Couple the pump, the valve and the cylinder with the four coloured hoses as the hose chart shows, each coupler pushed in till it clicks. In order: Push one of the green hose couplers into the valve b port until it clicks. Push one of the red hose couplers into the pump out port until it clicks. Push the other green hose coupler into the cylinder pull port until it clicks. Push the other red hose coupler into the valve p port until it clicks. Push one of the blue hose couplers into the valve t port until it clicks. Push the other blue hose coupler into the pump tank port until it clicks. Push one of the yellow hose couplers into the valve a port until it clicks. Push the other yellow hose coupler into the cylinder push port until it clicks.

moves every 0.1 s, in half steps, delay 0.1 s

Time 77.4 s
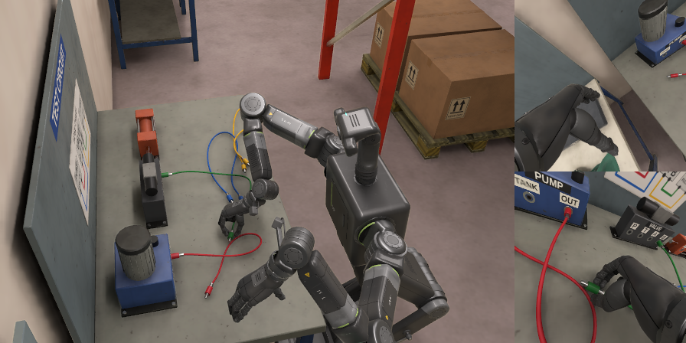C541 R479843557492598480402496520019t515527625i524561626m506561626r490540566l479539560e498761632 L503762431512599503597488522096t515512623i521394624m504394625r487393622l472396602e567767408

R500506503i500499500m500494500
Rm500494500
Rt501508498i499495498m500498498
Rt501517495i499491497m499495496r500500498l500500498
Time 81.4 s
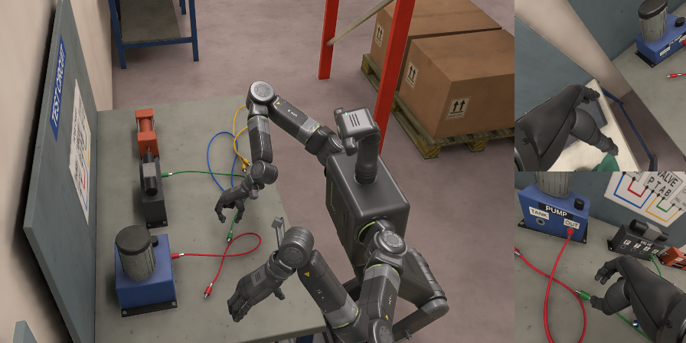C541 R479824557495598480401498514031t515524624i524570626m507570625r490540566l479539559e504753638 L503762432512599502597488522096t515512623i521394624m504394625r487393622l472396602e567767408

R494556449
R497556466e467528445
R498552482e476526462
R500542494
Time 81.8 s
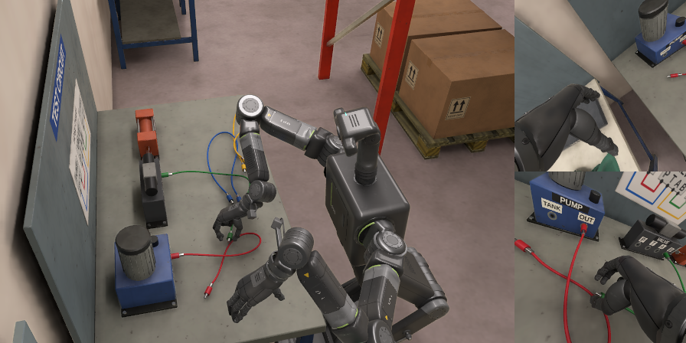C541 R477837545494598480401497515031t515524624i524570626m507570625r490540566l479539559e495758624 L502762431512599502597488522096t515512623i521394624m504394625r487393622l472396602e567767408

R503532503
R503516514
R504506521
R506498525
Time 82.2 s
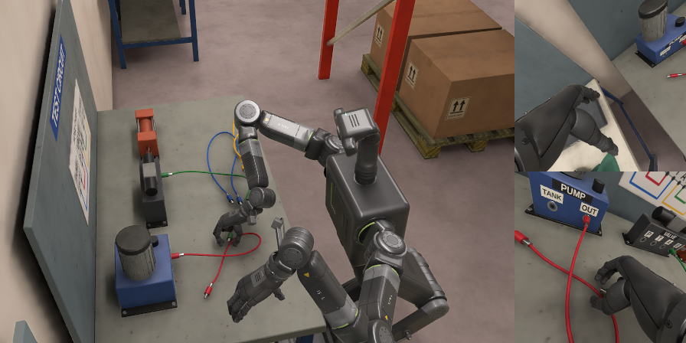C541 R477843546494598480401497514031t515524624i524570626m507570625r490540566l479539559e493763622 L503762431512599503597488522096t515512623i521394624m504394625r487393622l472396602e567767408

R505498527
R505498527
R505498527
R505498527
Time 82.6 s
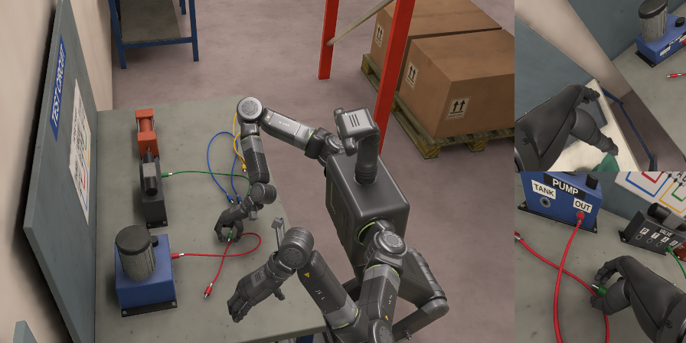C541 R478843552494598479401497515031t515524624i524570626m507570625r490540566l479539559e496763628 L503762431512599503597488522096t515512623i521394624m504394625r487393622l472396602e567767408

R505498527
R506498525
R506498523e513510524
R503502511e506516514
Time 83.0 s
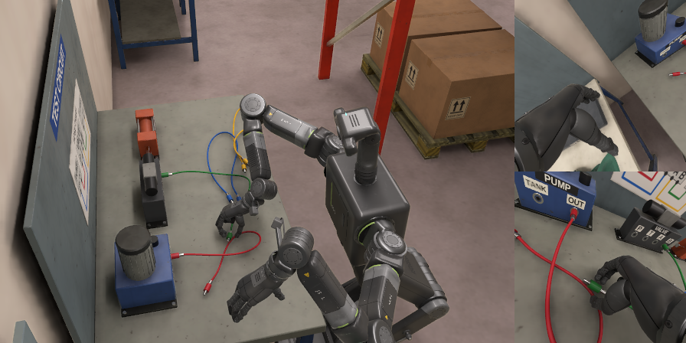C541 R479843557494598479401497514031t515524624i524570626m507570625r490540566l479539559e499764634 L503762431512599503597488522096t515512623i521394624m504394625r487393622l472396602e567767408

R500504497e497516503
Re496510496
hold
hold
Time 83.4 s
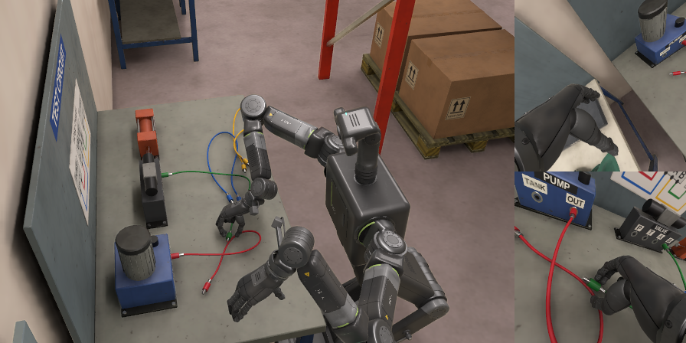C541 R479843557494598479401497514030t514525624i524570626m507570625r490540566l479539559e499766635 L503762432512599502597488522096t515512623i521394624m504394625r487393622l472396602e567767408

Rt501499501
Rt501501501i500497500m500498501
R499500501t501504500i500494500m500496500
R497500503t501505500m500495500
R497500503500500503500t501505500i500494500m500494500
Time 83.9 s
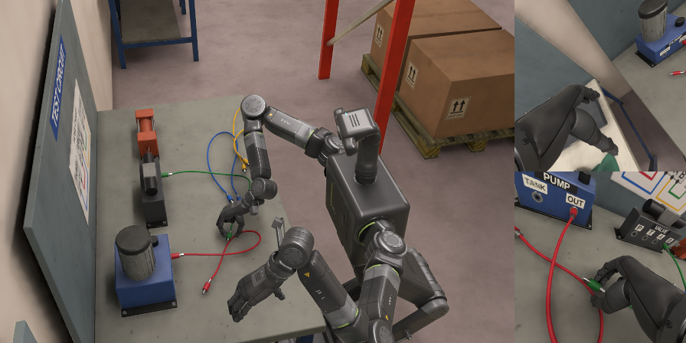C541 R479843557494598479401497514025t515526624i524566626m507567625r490540566l479539559e499766635 L503762431512599503597488522096t515512623i521394624m504394625r487393622l472396602e567767408

Rt500504500i499494500m500495500
R501502501500500503500t500504500i499499500m500495500
Rt500505500m500494500
R501502501501500501500t500506500m500495500
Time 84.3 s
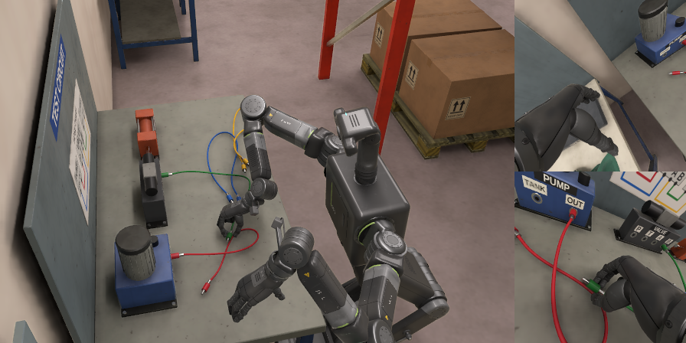C541 R479843557493598479401496514018t515529625i524563626m507561625r490540566l479539559e499766635 L503762431512599503597488522096t515512623i521394624m504394625r487393622l472396602e567767408

R500502503500502503500t500506500m499500500
Rt500504499i500497499m499498499
R499504501501500501500t501512496i500492498m499493497r500500499l500500499
Rt501519493i499488497m500489496r500500497l501500497
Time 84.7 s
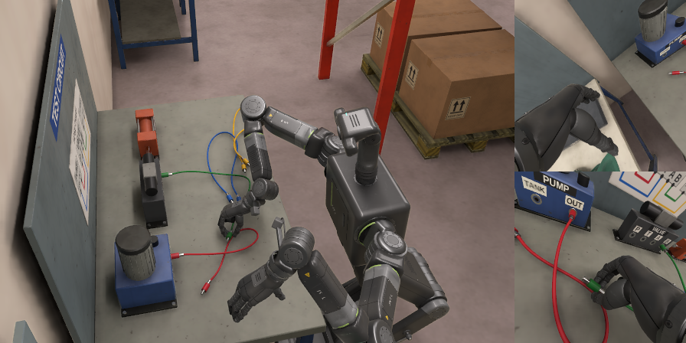C541 R479843557491598480401494515015t515531625i524563626m506559626r490540566l479539559e499767635 L503762431512599503597488522096t515512623i521394624m504394625r487393622l472396602e567767408

R499502501500500500500t502524491i498487496m500488495
Rr500500497
R501498501r500500497l501500498
R501482501l500500498
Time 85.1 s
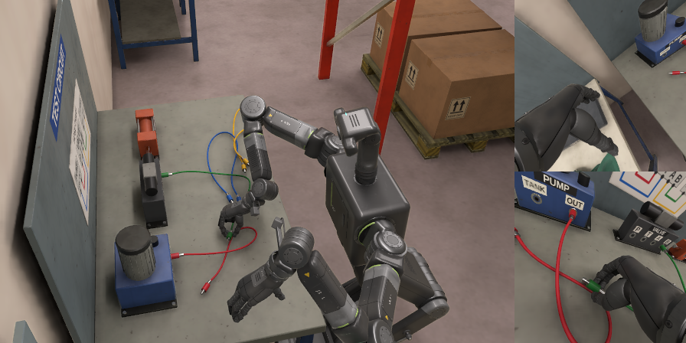C541 R479843557491598480401494515011t516532625i524560625m507557625r491540562l479539556e499767635 L503762431512599503597488522096t515512623i521394624m504394625r487393622l472396602e567767408

R500460503r500500497l500500498
R497432503497508500500r500500497l500500498
R499418504494514500500
R500444503496510501500r499501498l500501498
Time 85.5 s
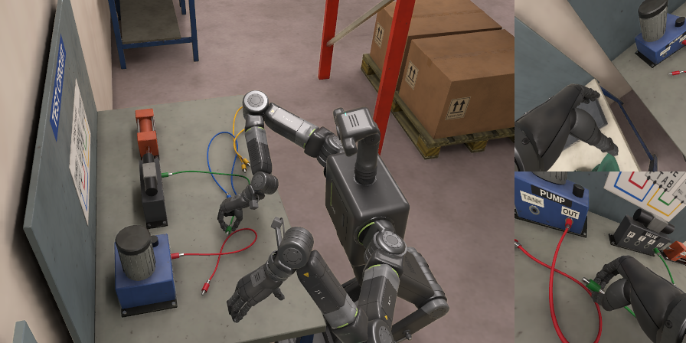C541 R478833557491597479402495519011t515533624i524561625m507557625r491540559l479539554e501763637 L502762431512599503597488522096t515512623i521394624m504394625r487393622l472396602e567767408

R500478503
hold
Rr500501499l500501499
R500492503497502500500
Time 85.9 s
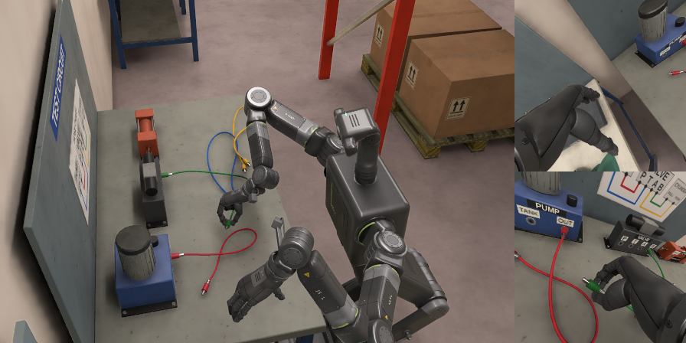C541 R478829557490597478402494521011t515533624i524561625m507557625r490541558l479540552e502759638 L503762431512599503597488522096t515512623i521394624m504394625r487393622l472396602e567767408

R492458511493516501500
R480420520486530503500r500501499l500501499e524466518
R469406529483540506500
R459410536482546507500
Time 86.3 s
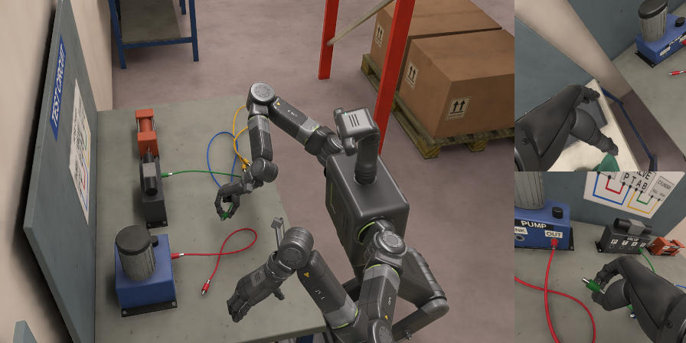C541 R474818560485595473407495536011t515533624i524561625m507557625r490542556l478541551e505756640 L502762431512599503597488522096t515512623i521394624m504394625r487393622l472396602e567767408

R455420540482548507500
R450422543482548510500
R450426543482550513500
R450426543483550514500e508476497
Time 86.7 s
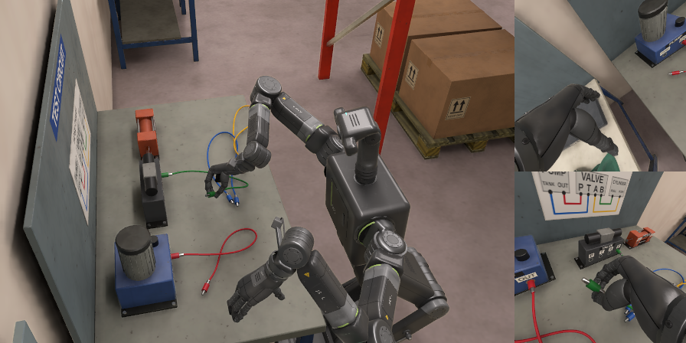C541 R463800568468589469425497567011t515533624i524561625m507557625r490542556l478542551e509752643 L503762431512599502597488522096t515512623i521394624m504394625r487393622l472396602e568767408

R449426540485548516500
R448426542486548517500
R448426542489546517500
R449426540493542516500
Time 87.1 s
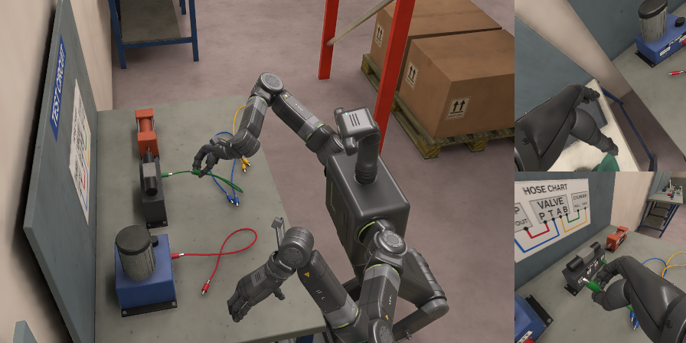C541 R451785577448581474454499589011t515533624i524561625m507557625r490542556l478542551e510747642 L503762431512599502597488522096t515512623i521394624m504394625r487393622l472396602e568767408

R454434536494534514500
R462444530496524510500
R472456526497516509500
R480468520499510507500
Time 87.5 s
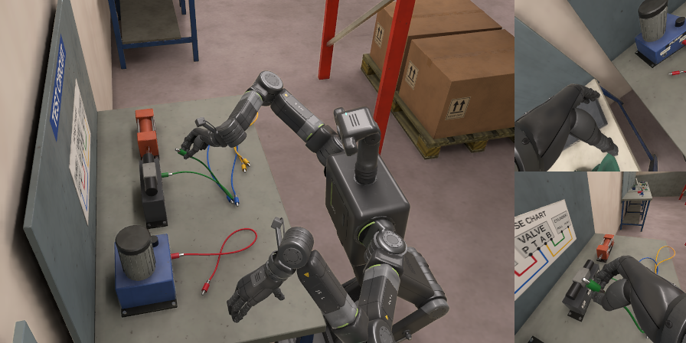C541 R441772584437576484475500597011t515533624i524561625m507557625r490542556l478542551e510744638 L502762431512599502597488522096t515512623i521394624m504394625r487393622l472396602e568767408

R490482510500506503500
hold
hold
hold
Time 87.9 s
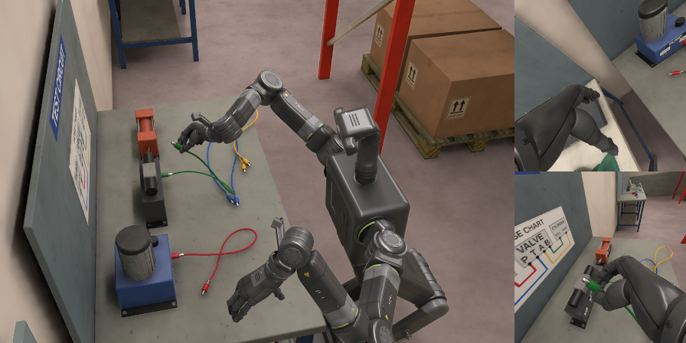C541 R439769586435574486479500598011t515533624i524561625m507557625r490542556l478542551e509742637 L502762431512599502597488522096t515512623i521394624m504394625r487393622l472396602e568767408

hold
hold
hold
hold
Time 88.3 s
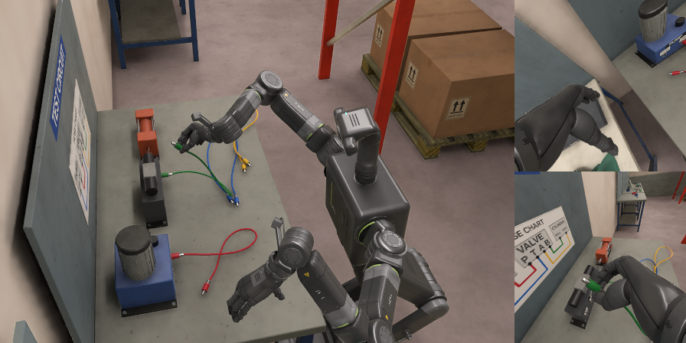C541 R439769586435574486479499598011t515533624i524561625m507557625r490542556l478542551e509742637 L502762431512599502597488522096t515512623i521394624m504394625r487393622l472396602e568767408

hold
hold
B500498500
B500491500
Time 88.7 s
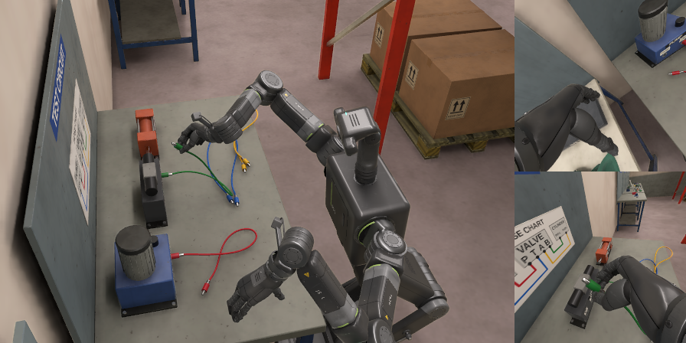C541 R439769586435574486479499598011t515533624i524561625m507557625r490542556l478542551e509742637 L502762431512599503597488522096t515512623i521394624m504394625r487393622l472396602e568767408

B499481500
R502500510 B499471500
B499463500
B499454501
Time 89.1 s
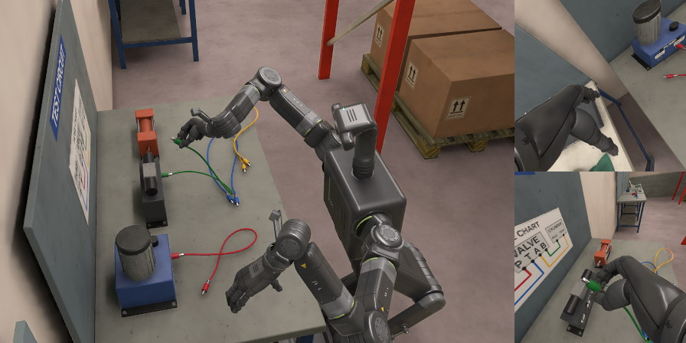C541 R438769595435574486479499598011t515533624i524561625m507557625r490542556l478542551e508743645 L501762440512599503597488522096t515512623i521394624m504394625r487393622l472396602e566766415

B499447501
B499442501
B499440501
B498437501
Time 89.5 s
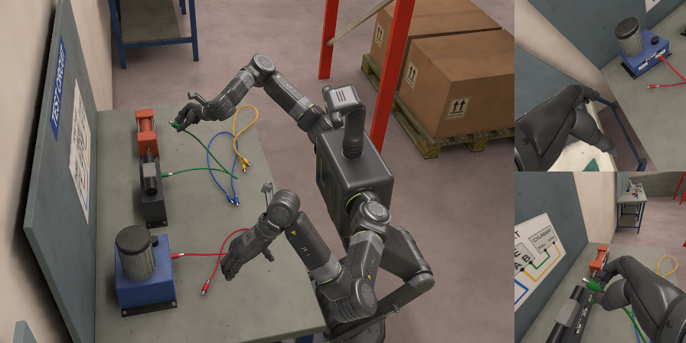C541 R432769619435574486478500598011t515533624i523561625m507557625r490542556l478542551e503743667 L496762464512599503597488522096t515512623i521394624m504394625r487393622l472396602e562766438

B498436500
B499436500
B499438501
B499441501
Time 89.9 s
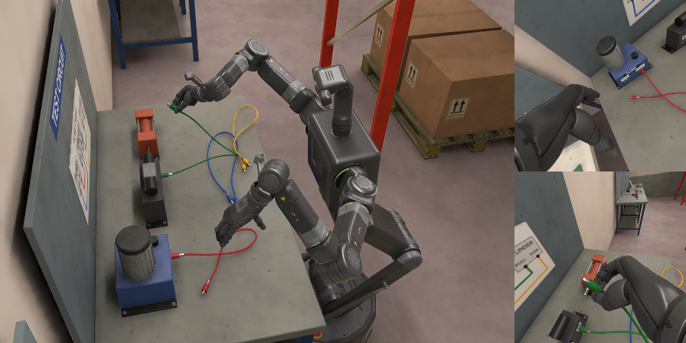C541 R428769642435574486478499598011t515533624i523561625m507557625r490542556l478542551e498742694 L492762488512599503597488522096t515512623i521394624m504394625r487393622l472396602e557767465

B499445500
B499453500
B499461501
B499469501
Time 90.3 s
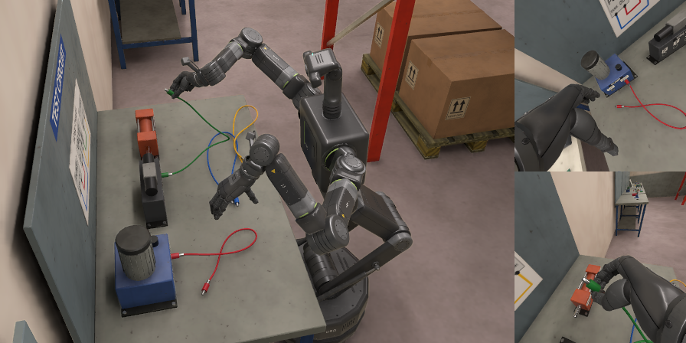C541 R422769669435574485478500598011t515533624i523561625m507557625r490542556l478542551e492742718 L486762515512599502597488523096t515512623i521394624m504394625r487393622l472396602e552767489

B499478500
B499487500
hold
hold
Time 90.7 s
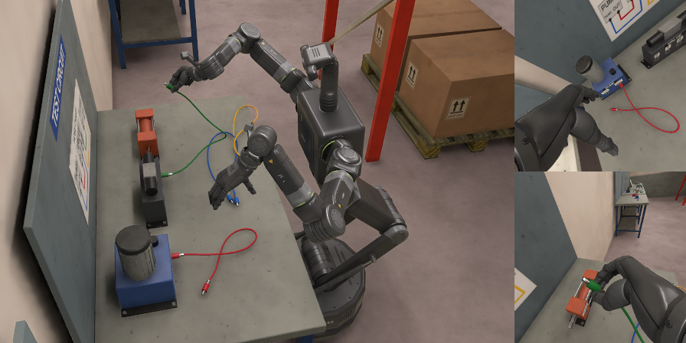C541 R420769677435574485478500598011t515533624i523561625m507557625r490542556l478542551e490742728 L485762523512599502597488523096t515512623i521394624m504394625r487393622l472396602e550767499

hold
hold
hold
hold
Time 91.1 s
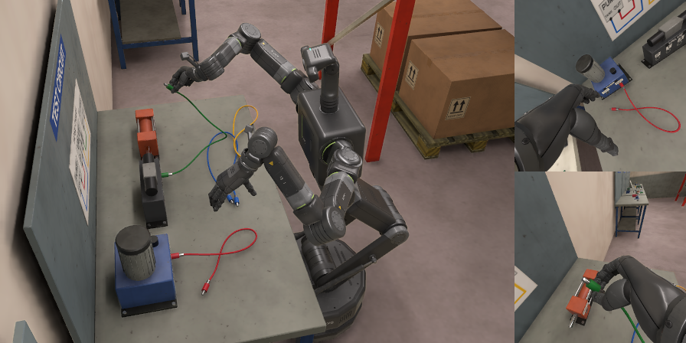C541 R420769676435574486478499598011t515533624i523561625m507557625r490542556l478542551e490742728 L485762521512599503597488523096t515512623i521394624m504394625r487393622l472396602e550767499

hold
hold
hold
hold
R506516503500500497500e503496500
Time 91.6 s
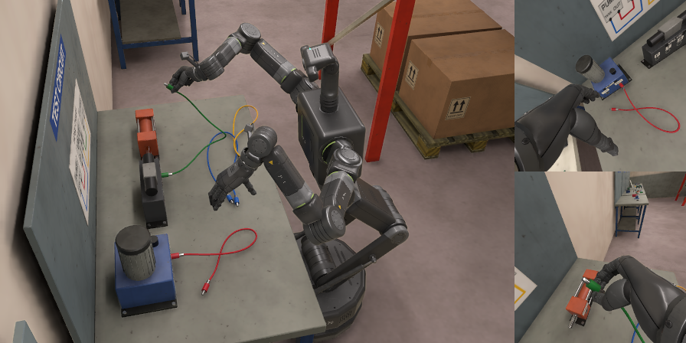C541 R420769676435574486478500598011t515533624i523561625m507557625r490542556l478542551e490742728 L485762522512599503597488523096t515512623i521394624m504394625r487393622l472396602e550767499

R510538504501500493500e504494501
R514560506503500489500e499504501
R517574505504500482500e490516499
R518588504505500474500e484522496
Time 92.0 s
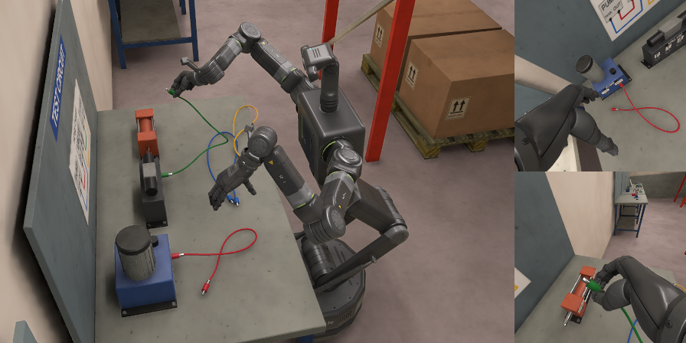C541 R422776676438577486478500598011t515533624i523561625m507557625r490542556l478542551e491742728 L485762522512599503597488523096t515512623i521394624m504394625r487393622l472396602e550767499

R520594505505500472500
R520596505507500470500
R518596507507500467500
R518594504505500469500
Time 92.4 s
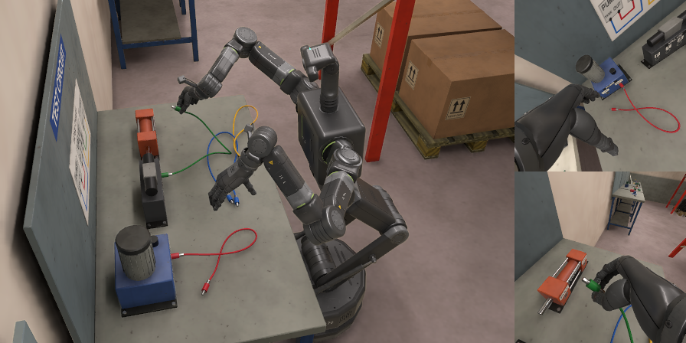C541 R426797677455589490478500598011t515533624i523561625m507557625r490542556l478542551e487748727 L485762522512599503597488523096t515512623i521394624m504394625r487393622l472396602e550767499

R518592504505500472500
R517584505505500477500
R514568506504500484500
R513550504503500489500e491514494
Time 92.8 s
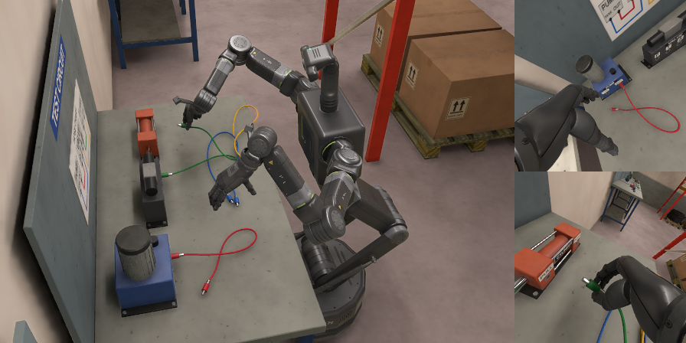C541 R430817678474596494478500598011t515533624i523561625m507557625r490542556l478542551e482755725 L485762522512599503597488523096t515512623i521394624m504394625r487393622l472396602e550767499

R511538503501500493500e494506494
R507520501e496506496
hold
hold
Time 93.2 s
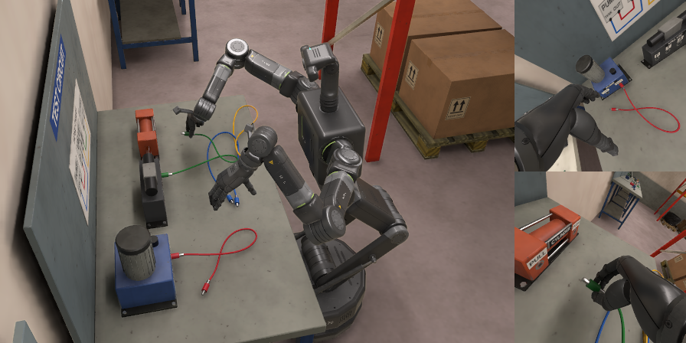C541 R432826679480598496478500598011t515533624i523561625m507557625r490542556l478542551e481757723 L485762522512599503597488523096t515512623i521394624m504394625r487393622l472396602e550766499

hold
hold
hold
R501496501
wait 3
R489504500500498497500
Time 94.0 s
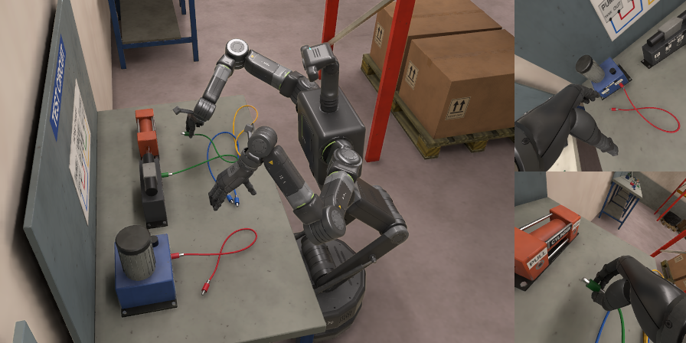C541 R432826679479598496478500598011t515533624i523561625m507557625r490542556l478542551e481758723 L485762522512599503597488523096t515512623i521394624m504394625r487393622l472396602e550767499

R475512497
R462522493500498494500
R452526492503498491500
R443526492501498490500
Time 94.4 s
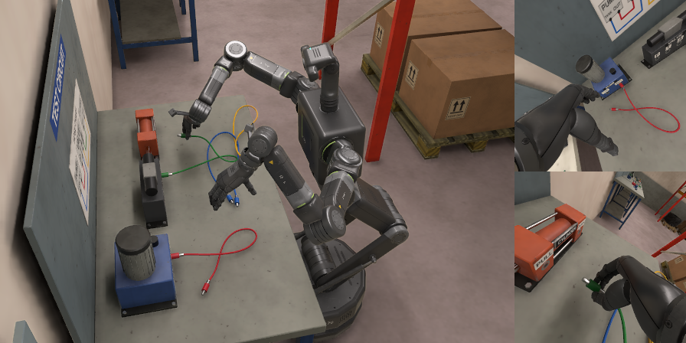C541 R429828678481598495477500597011t515533624i523561625m507557625r490542556l478542551e479759720 L485762522512599503597488523096t515512623i521394624m504394625r487393622l472396602e550767499

R443524492501496490500
R449516492
R456508493501498499500
R466502495
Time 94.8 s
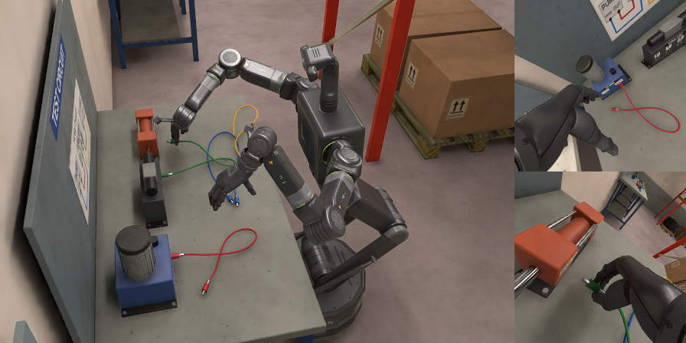C541 R416834676489599497475501597011t515533624i523561625m507557625r490542556l478542551e474763712 L485762522512599503597488523096t515512623i521394624m504394625r487393622l472396602e550767499

R476498496
hold
hold
R501498501
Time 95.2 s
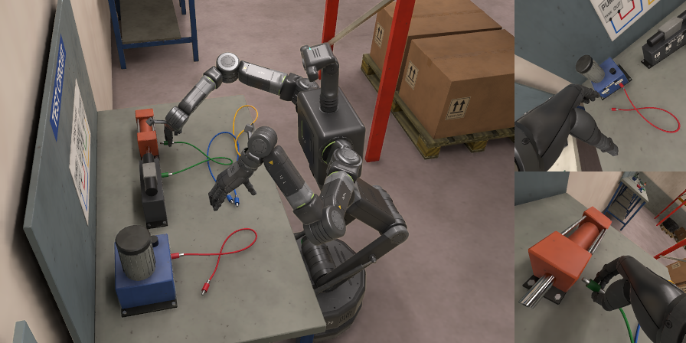C541 R410835675490599497475500597011t515533624i523561625m507557625r490542556l478542551e472764708 L485762522512599503597488523096t515512623i521394624m504394625r487393622l472396602e550766499

hold
hold
R497500503
R493500501
R492500500
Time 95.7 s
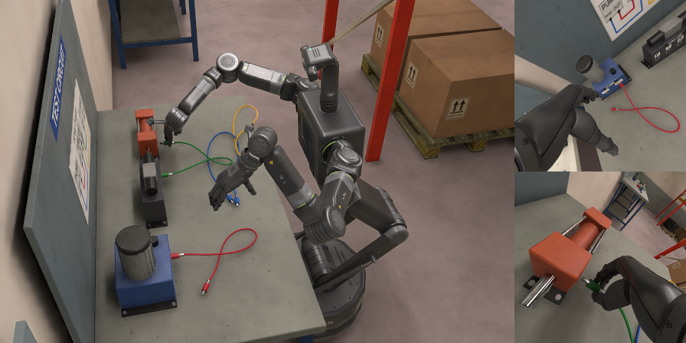C541 R410835675489599497475500597011t515533624i523561625m507557625r490542556l478542551e472765707 L485762522512599503597488523096t515512623i521394624m504394625r487393622l472396602e550767499

R494498500
R494496500
R492496500
R490498499
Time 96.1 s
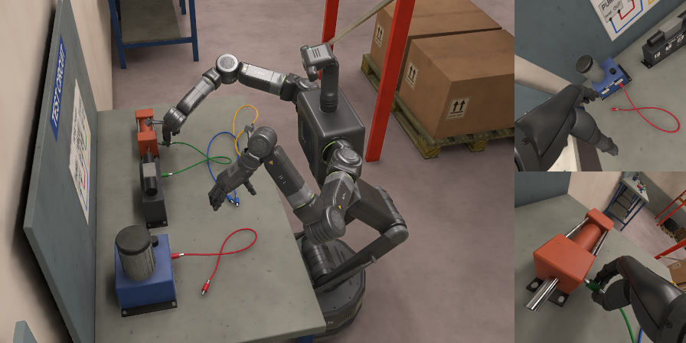C541 R408835674489599497475500597011t515533624i523561625m507557625r490542556l478542551e472765706 L485762522512599503597488523096t515512623i521394624m504394625r487393622l472396602e550767499

R490498499
R494498500
hold
hold
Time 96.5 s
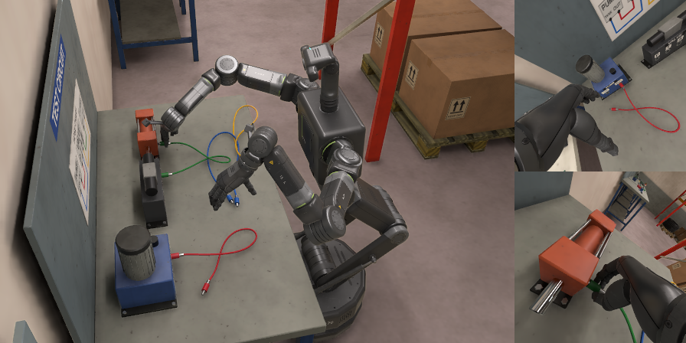C541 R406835674489599497475500597011t515533624i523561625m507557625r490542556l478542551e471766705 L485762522512599503597488523096t515512623i521394624m504394625r487393622l472396602e550767499

R494492500499500507500t505533486i498484494m498484492r500501500
R493488499496500513500t506542478i497479491m498480488
R487490493497500511500t507542477i496478491
R484494490t507543476i495478490m499479487
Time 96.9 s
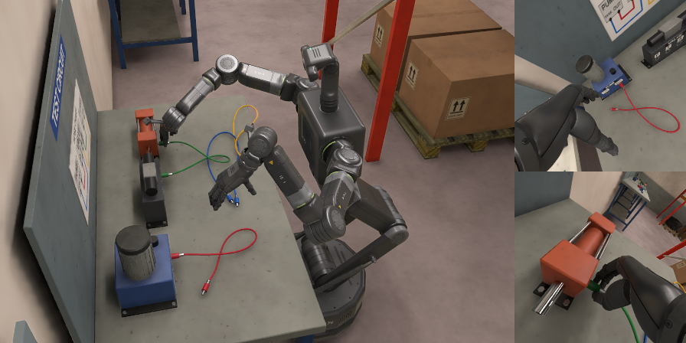C541 R405834674485599496475500597010t515533624i525560625m505556625r490543556l478542551e472765705 L485762522512599503597488523096t515512623i521394624m504394625r487393622l472396602e550767499

R480496486m500479488
R477498483
R476500482
R472500480
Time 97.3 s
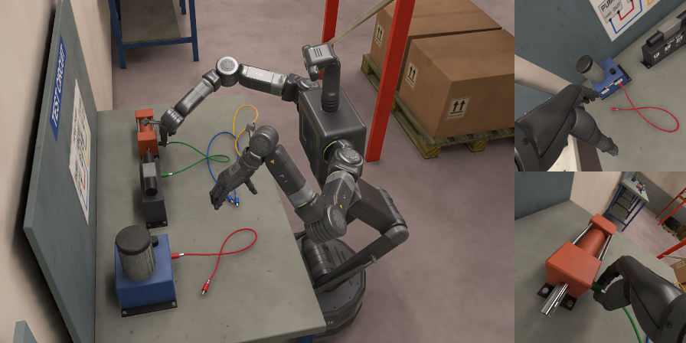C541 R404834673485599497476499597009t512535624i515561625m504557625r490543556l478542551e471766703 L486762522511599502597488523096t515512623i521394624m504394625r487393622l472396602e550766499

R472502480
R480502483t509541477
R484502487496498507500
R490500493496498510500
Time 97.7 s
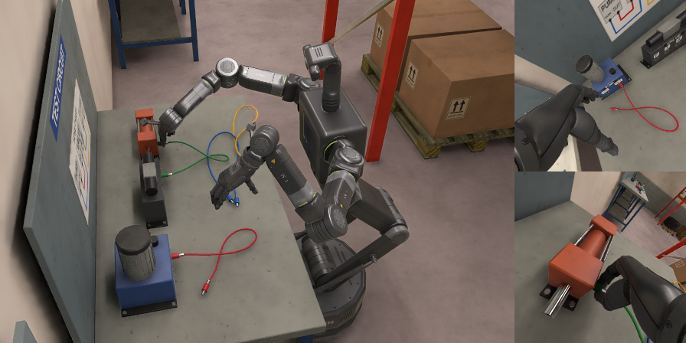C541 R403834672485599497477499597009t511536623i516562625m503558625r490543556l478542551e470767701 L486762523511599502597488523096t515512623i521394624m504394625r487393622l472396602e550767499

R494500497496496513500
R499498501496496513500
R503498503496498513500
R506496506496500510500
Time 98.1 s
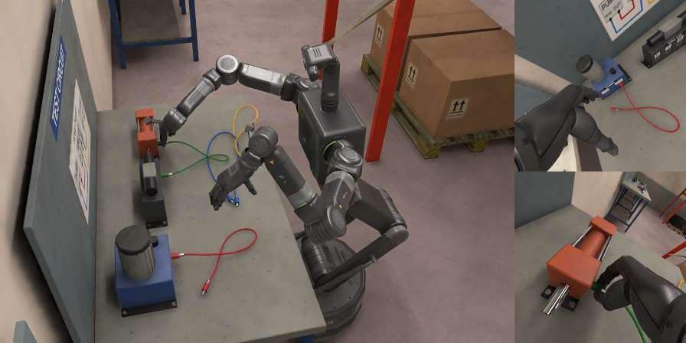C541 R403834673478597495475499597009t512535623i516562625m504558625r490543556l478542551e471766705 L485762522512599503597488523096t515512623i521394624m504394625r487393622l472396602e550767499

R506496506
hold
R503496503500500503500
hold
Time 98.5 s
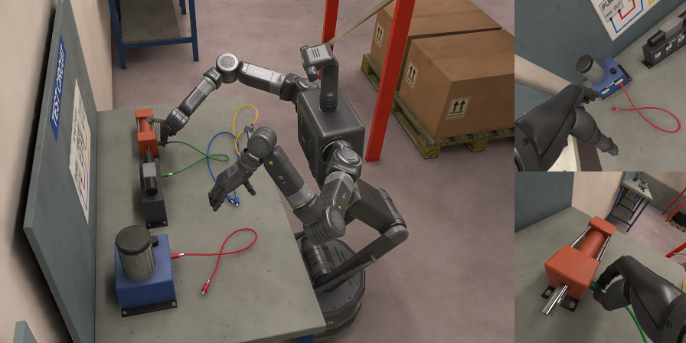C541 R403834673475597493475500597009t513535624i516562625m504557625r490543556l478542551e472765708 L485762521512599503597488523096t515512623i521394624m504394625r487393622l472396602e550767499

hold
Rt505532485i504481493m501484492
Rt501512496i502494498m501494497
Rt499500500i499501500m499500500
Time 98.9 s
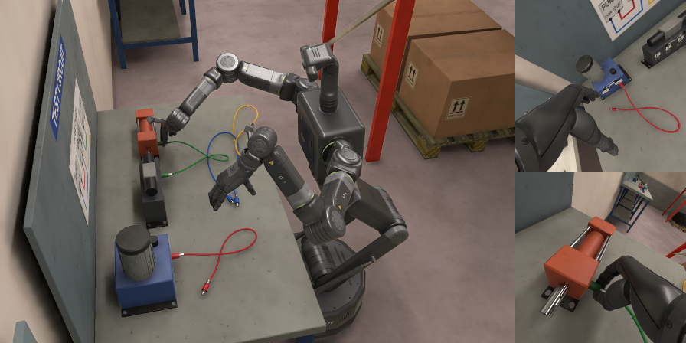C541 R404834673474596494475500597010t513535624i517561625m505557625r490543556l478542551e472765708 L485762522512599503597488523096t515512623i521394624m504394625r487393622l472396602e550766499

Rt499499500i497502500m498501500
Rt499499500i498502500m499502500
Rt500499499i499503500m500502500
Rt500495500i500506500m500507500r500499502l500499501
Rt501490500i501509500m501510500r500498504l501497503
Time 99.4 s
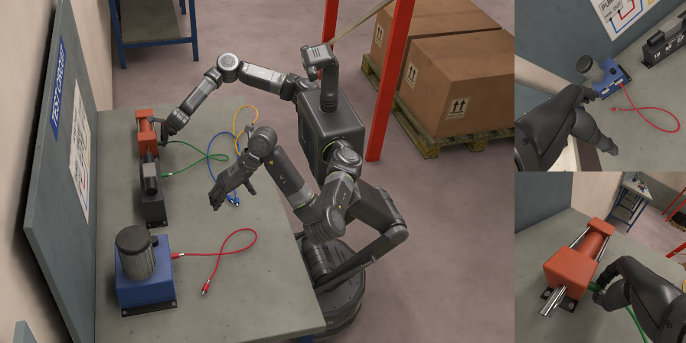C541 R404834673474596494475500597015t513531624i517564625m504560626r490543556l478542551e473765708 L485762522512599503597488523096t515512623i521394624m504394625r487393622l472396602e550766499

Rt502492500i503507500r500499503l500499504
Rt502496500i504502500r500499507l500499503
Rt501500500i503498500m501502500l500501504
Ri503498500l501499504
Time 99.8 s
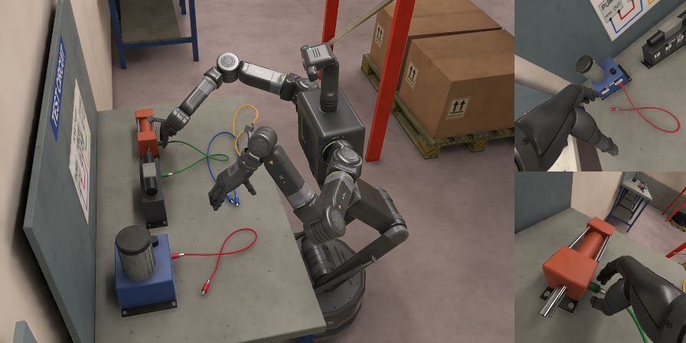C541 R404834674474596494475500597033t515523624i519572625m505569626r490541560l478540555e473765708 L485762522512599503597488523096t515512623i521394624m504394625r487393622l472396602e550767499

Ri503499500r500500502l501499504
hold
R503494503r500500501
R510478504
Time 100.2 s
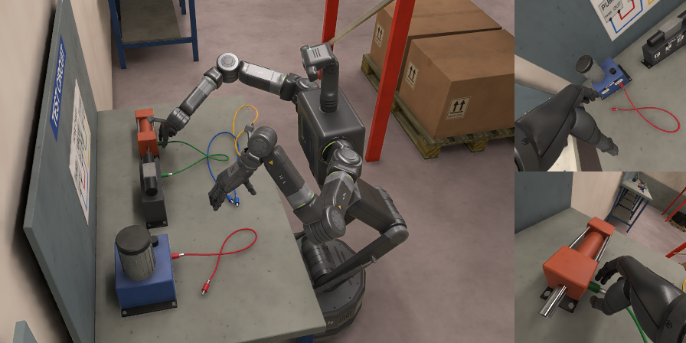C541 R404834673474596494475500597031t515523624i523570625m506570626r490541565l479539559e473765708 L485762522512599503597488523096t515512623i521394624m504394625r487393622l472396602e550767499

R521458507499500499500e511470517
R537436514493498496500
R551422522486496494500
R563418531477492492500
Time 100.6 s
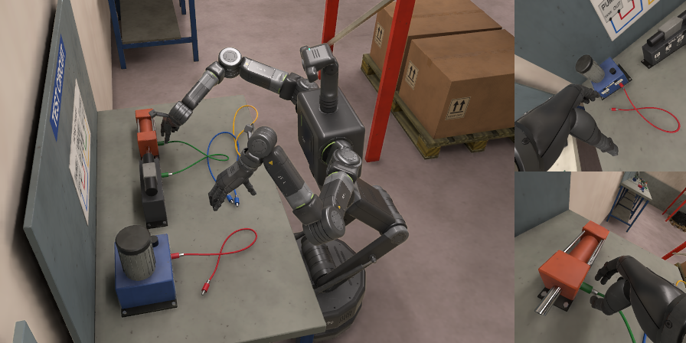C541 R408826675475596492475502597031t515523624i524570626m506570626r490541566l479539559e475760713 L485762522512599503597488523096t515512623i521394624m504394625r487393622l472396602e550767499

R571422536472488489500
R577424542467486485500
R580428542463486481500
R581430543462486479500
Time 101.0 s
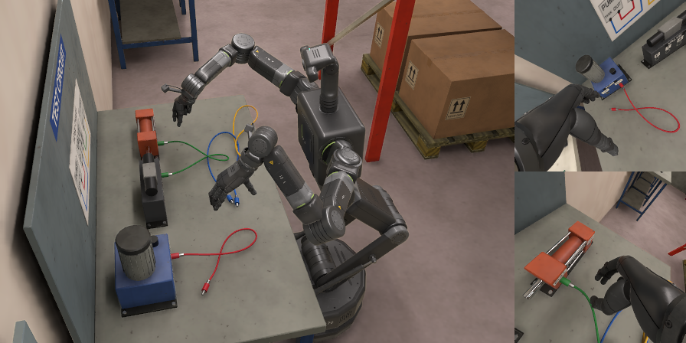C541 R423809681484594472468522592031t515523624i524570626m506570626r490541566l479539559e488755733 L485762522512599503597488523096t515512623i521394624m504394625r487393622l472396602e550767499

R581432543462484479500
R578432543463486481500
R575434540466486483500
R571440536473488485500e556516540
